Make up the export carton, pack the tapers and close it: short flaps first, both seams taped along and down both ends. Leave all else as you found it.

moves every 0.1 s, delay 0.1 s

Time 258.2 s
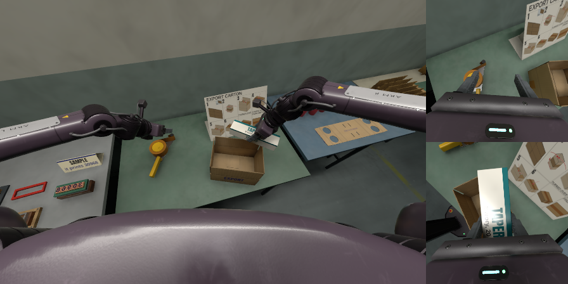C558 R541638344466593517544500590055e613548282 L439637354517579559596500473081e372556267

hold
R496503497500497500500
R493508493500494500500
R488515490500490500500
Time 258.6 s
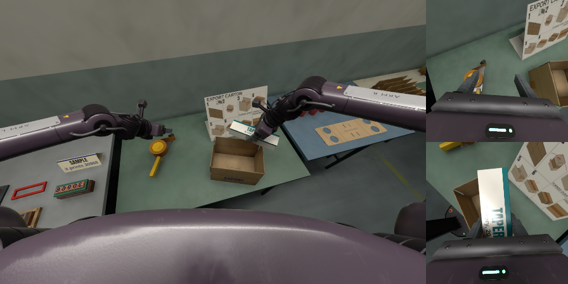C559 R540638344466593516543500591055e613548282 L439638354517579559596500473081e373556266

R482521488501487500500
R479524487501485500500
R480523488500485500500
R485517490500489500500
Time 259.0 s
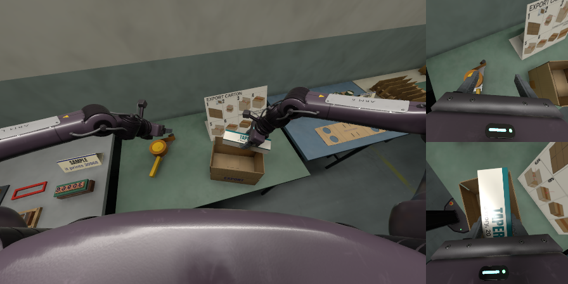C558 R532648340464593510525500597055e609552287 L439638354517579559596500473081e372556267

R490511493500493500500
R496504496
hold
hold
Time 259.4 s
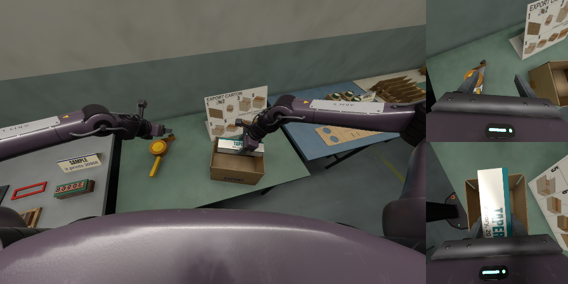C559 R528654337463593505513500599055e605554291 L439638354517579559596500473081e373556266

hold
R501498499
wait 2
R502498499
hold
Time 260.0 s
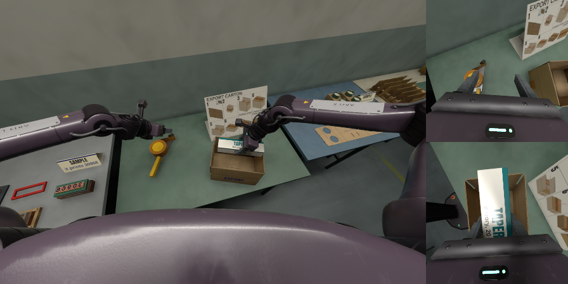C559 R528654337463593505513500599055e605554291 L439638354517579559596500473081e373556266

hold
hold
R501506498
R500516498
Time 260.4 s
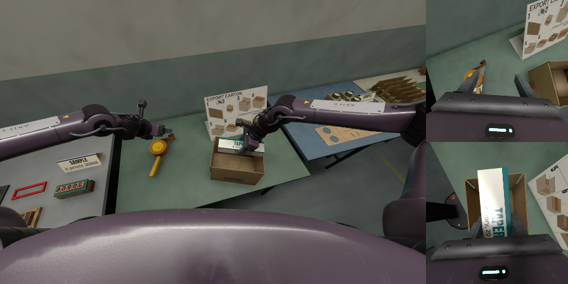C559 R528654337463593505513500599055e605554291 L439638354517579559596500473081e372556266

R500529499
R501539499
R500546498
R500548498e483525509
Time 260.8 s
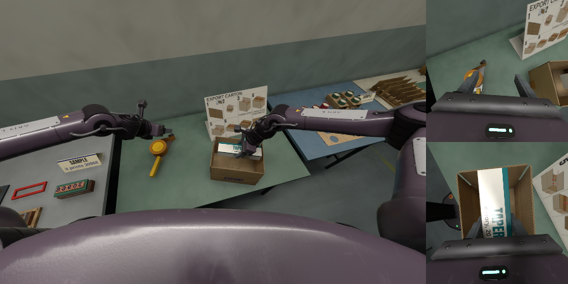C558 R528667337463593504513500599055e602561293 L439638354517579559596500473081e373556266

R501548498e482524508
R501545499
R501543498
R501541498
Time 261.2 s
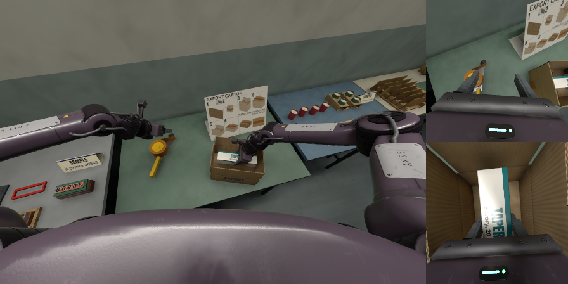C559 R528686337463593504513500599055e595572296 L439638354517579559596500473081e372556266

R501537499
R501531499
R501523499
R501515499
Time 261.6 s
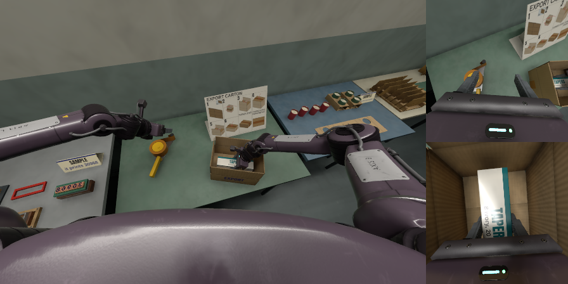C559 R528706337463593504513500599055e587584296 L439637354517579559596500473081e372556266

R501508499
R501505499500500500524
hold
R500501499
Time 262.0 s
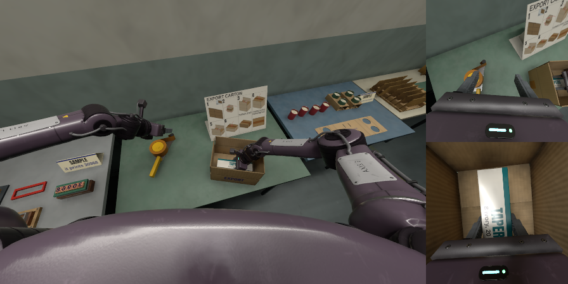C558 R528711337463593505513500599055e584587296 L439637354517579559596500473081e373556266

hold
hold
hold
hold
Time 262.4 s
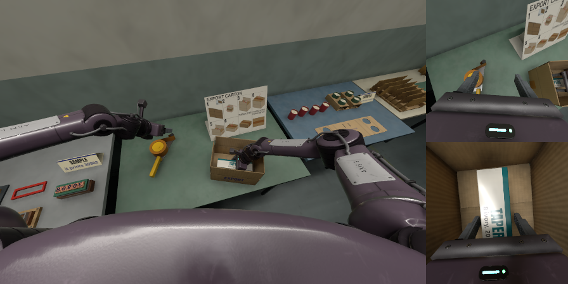C558 R528712337463593505513500599079e584588296 L439638354517579559596500473081e373556266

hold
hold
hold
hold
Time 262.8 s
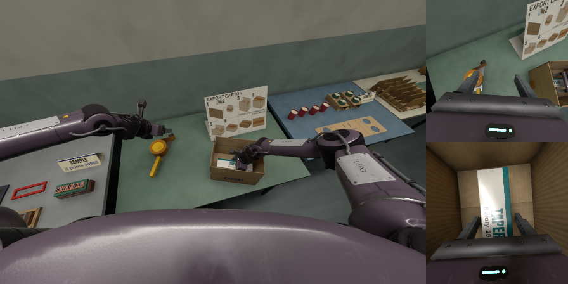C558 R528712337463593505513500599079e584588296 L439637354517579559596500473081e373556267

R501490499
R501479499
R501464500
R502452498
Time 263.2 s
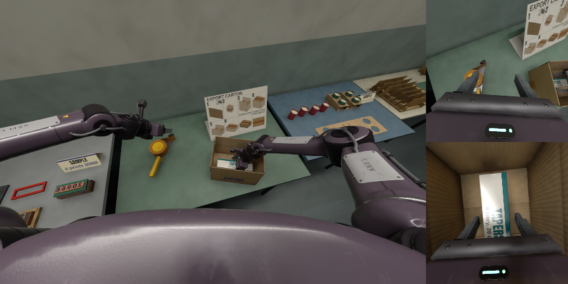C559 R528705337463593505513500599079e587584296 L439638354517579559596500473081e373556266

R503444499
R503441498
R503439498
R503440499500500500500 L501499499500500500497
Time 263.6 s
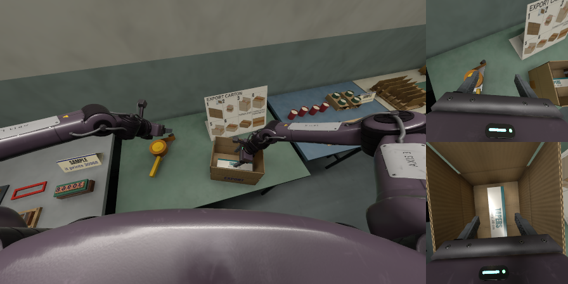C558 R529684337463593505513500599079e598570295 L439638354517579559596500473081e372556266

R505445500500503500500 L504500499500503500500
R507453500499507500505 L508502499500506500500
R511468502498514499500e510484492 L518506498500513500500
R515483505497521498509 L527510498501520499479
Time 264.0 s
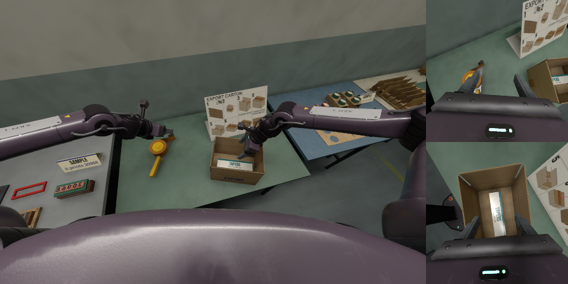C558 R531658337464593508521500598079e606557290 L441639355521579558594500466078e373556267

R518494506496527498500 L533513498501525499500
R520501507496531497504 L537515498500528499481
R521503507497532497500 L538515497500529499500
R521503506497533497505 L538515496501530499489
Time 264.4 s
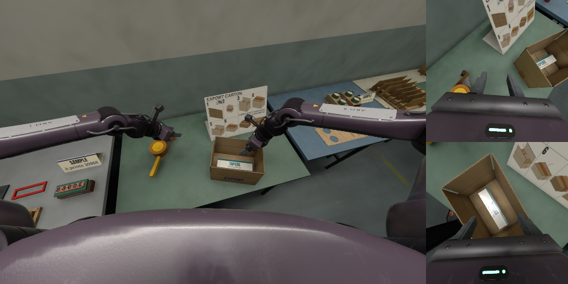C558 R539656341473595516560503580092e610556287 L457645354543578545573499432045e376558274

R521503505496533497500 L538514496501530499500e522502532
R520503505497533497504 L537514496501529499489
R520503506497532497500e495500506 L535514496500529499500
R520503505497532498504 L535515495500529499489
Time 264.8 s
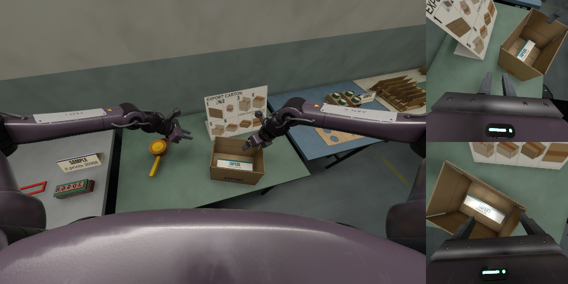C558 R548657343487597522592503540101e610558286 L473652353560577522536500407023e385559287

R519502505497531498500 L533514496501528499500
R518503503497528497505 L529513495501526500489
R514501502498521498500 L522509496500519500500
R509500500498514499500 L514505497500512500500
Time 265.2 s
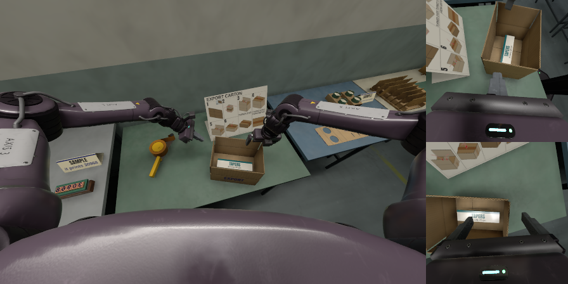C559 R556659346500598520600501497110e608559287 L487658351564577497495500400000e400561300

R504500498499507499500 L506503497500506500500
L501500498
hold
R499499499500500500500
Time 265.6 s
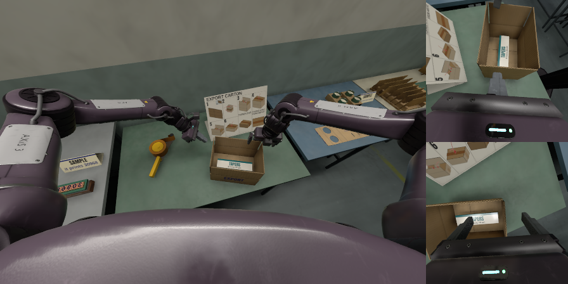C559 R558659346502598519599500487110e607559288 L489660350564577491487500401000e406562303

hold
hold
R499499499
L500500500
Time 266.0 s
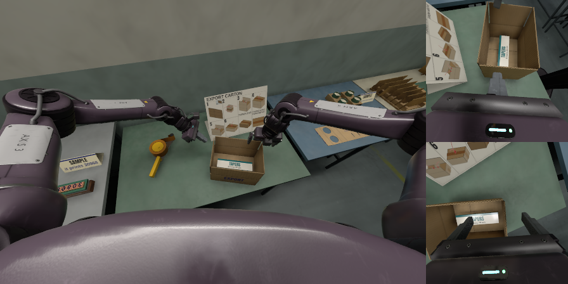C559 R558659346502598519599500487110e607559288 L489660351564577491487500401000e406562304

hold
R499499499
hold
hold
R498507499 L502506498
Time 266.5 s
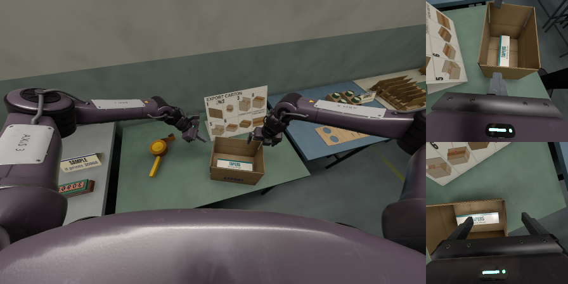C559 R558659346502598519599500487110e607559288 L490660351564577492487500401000e407562304

R495516499 L506515498
R490522500500501500500 L510523498500501500500
R487525500 L513525498
R484520501 L516522496
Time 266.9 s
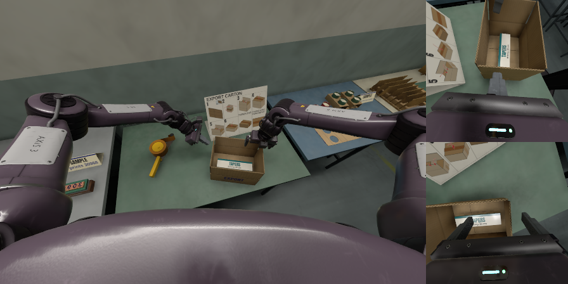C559 R555667346502598518599500486110e604562291 L493667351564577491486499401000e410566305

R483512500 L516516494501500500500
R482506500 L514511492
R483503501 L513509490
R483503501 L513510490
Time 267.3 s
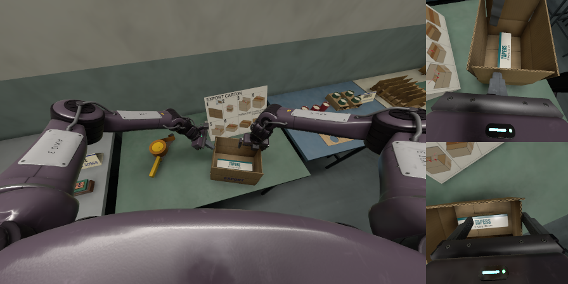C559 R547672347503598518599500486110e598567294 L500675348563577491486500401000e416572306

R483505501 L513512490
R482508501 L513514490
R482511502e482506509 L512515492
R483514502 L511517492
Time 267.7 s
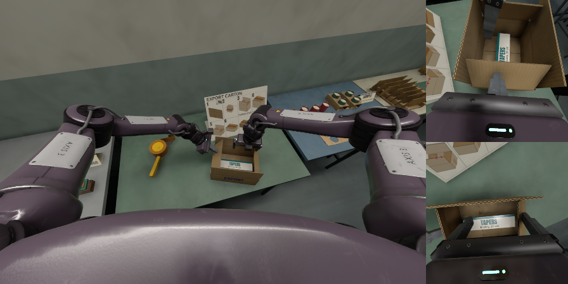C558 R542674348503598519599499486110e593569298 L504679346564576492486501401000e420576306

R483516501 L510518493
R485519501 L508518494
R487521501 L505516495
R491522500 L503513495
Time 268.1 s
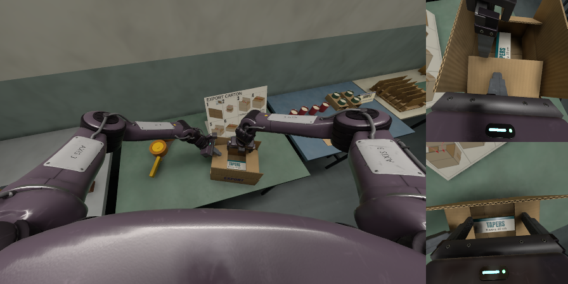C558 R534683349503598518599499486110e585574301 L509687344564576492486501401000e425581306

R493520500 L502509495
R496515499
R498510499 L500501496
R499505499 L497493497
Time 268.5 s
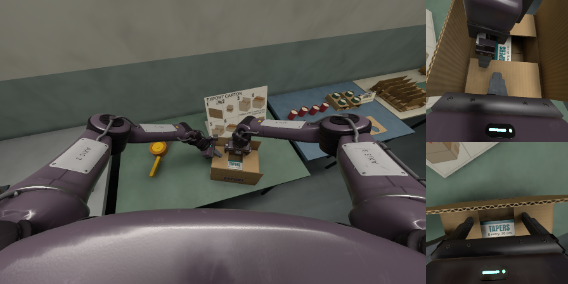C559 R532690349503598518599499486110e580579301 L510689344564576492486501401000e427583305

L495481500
L491466500
L489456497500498500500
L491456489500492500500
